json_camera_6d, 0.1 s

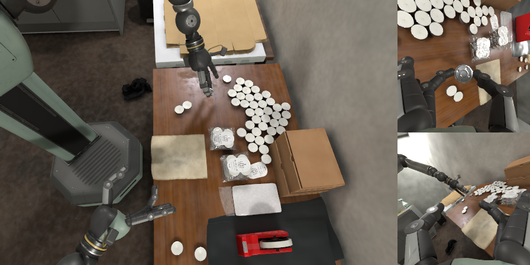R -146 126 536, 55 -77 32, 75 62 21, 68, tips 0 -49 145, 23 102 129, 0 37 146, -23 102 129. L 36 -159 777, 30 78 55, -16 61 -78, 34, tips 0 27 145, 23 -94 136, 0 -25 147, -23 -94 136. Camera 1519, 4 -40 -92
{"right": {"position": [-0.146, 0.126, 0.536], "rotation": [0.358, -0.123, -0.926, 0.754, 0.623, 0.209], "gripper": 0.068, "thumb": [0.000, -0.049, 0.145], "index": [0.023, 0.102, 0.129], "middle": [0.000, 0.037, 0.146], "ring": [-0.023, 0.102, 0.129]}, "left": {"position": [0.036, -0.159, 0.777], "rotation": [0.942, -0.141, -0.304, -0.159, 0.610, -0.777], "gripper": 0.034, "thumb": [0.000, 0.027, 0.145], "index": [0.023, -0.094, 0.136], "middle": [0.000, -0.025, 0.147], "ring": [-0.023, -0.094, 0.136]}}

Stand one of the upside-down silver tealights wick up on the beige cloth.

{"right": {"position": [-0.131, 0.102, 0.544], "rotation": [0.316, -0.053, -0.947, 0.767, 0.601, 0.223], "gripper": 0.057, "thumb": [0.000, -0.040, 0.145], "index": [0.023, 0.103, 0.129], "middle": [0.000, 0.033, 0.147], "ring": [-0.023, 0.103, 0.129]}, "left": {"position": [0.026, -0.150, 0.748], "rotation": [0.965, -0.165, -0.203, -0.097, 0.495, -0.864], "gripper": 0.019, "thumb": [0.000, 0.023, 0.144], "index": [0.023, -0.094, 0.136], "middle": [0.000, -0.020, 0.146], "ring": [-0.023, -0.094, 0.136]}}
